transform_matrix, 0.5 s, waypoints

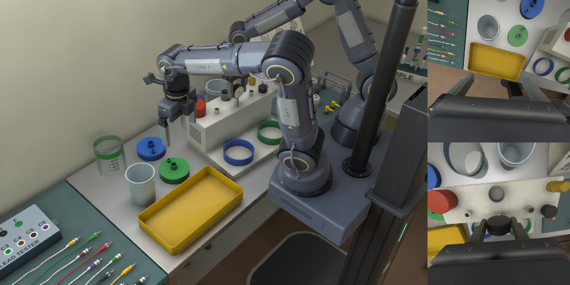R 461 7 207, 1 0 -100, -10 -100 0, 53. L 351 379 317, 0 -1 -100, 17 -99 1, 110. Base. Camera -383 999 1121, 52 -54 -66, -72 -70 0
right matrix: 0.995 -0.097 0.005 0.461 -0.097 -0.995 0.003 0.007 0.005 -0.003 -1.000 0.207; gripper: 0.053
left matrix: 0.985 0.172 -0.001 0.351 0.172 -0.985 -0.005 0.379 -0.002 0.005 -1.000 0.317; gripper: 0.110
base: 0.000 0.000 0.000

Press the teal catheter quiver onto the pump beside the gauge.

right matrix: 0.995 -0.097 0.004 0.462 -0.097 -0.995 0.002 0.007 0.003 -0.002 -1.000 0.224; gripper: 0.066
left matrix: 0.985 0.172 -0.002 0.351 0.172 -0.985 -0.005 0.379 -0.003 0.005 -1.000 0.317
